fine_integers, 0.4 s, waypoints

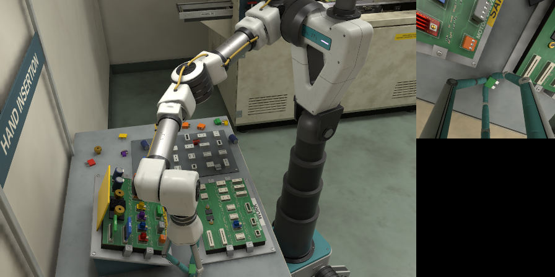R 552 209 20, -1 1 -100, -93 38 1, 19, tips 0 -4 198, 21 12 201, -17 10 200. Base. Camera 758 748 892, -35 -71 -61, -89 45 -1
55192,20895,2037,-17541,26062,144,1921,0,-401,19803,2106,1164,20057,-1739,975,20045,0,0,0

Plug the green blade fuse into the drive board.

51656,15172,6373,-18193,26108,597,449,0,-307,19857,1664,1036,19949,-1147,864,19905,-1,2,0
